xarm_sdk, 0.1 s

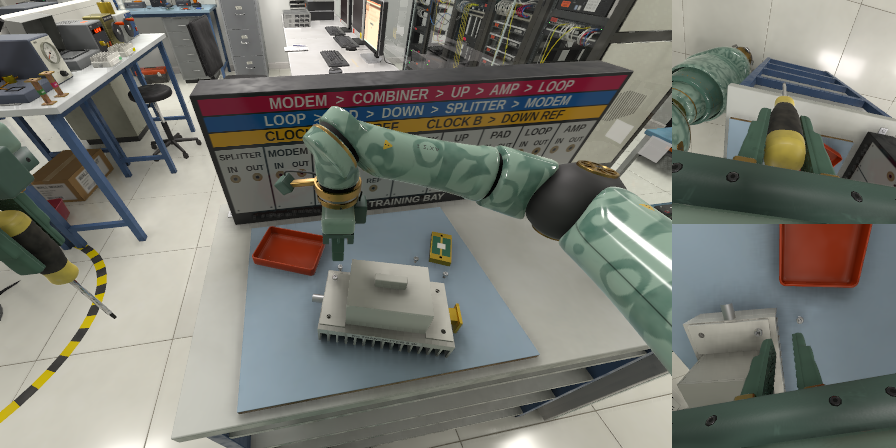R 487 -54 110, -1 0 -100, 99 -12 -1, 20. L 394 291 264, 0 0 -100, 100 4 0, 29. Base. Head -7 44. Camera 161 -10 492, 71 -9 -70, -12 -99 0
right.set_servo_cartesian([486.6, -53.8, 110.0, -179.5, 0.2, 83.3])
right.set_gripper_position(151)
left.set_servo_cartesian([393.8, 290.7, 264.5, -179.7, 0.1, 92.1])
left.set_gripper_position(222)
base.move(0.0, 0.0, 0.0)
head.move(-7.1, 44.1)

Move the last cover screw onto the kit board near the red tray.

right.set_servo_cartesian([480.2, -51.9, 113.7, -179.5, 0.2, 92.0])
left.set_servo_cartesian([393.9, 290.5, 264.8, -179.7, 0.1, 92.1])
left.set_gripper_position(0)
base.move(0.0, -0.2, 0.0)
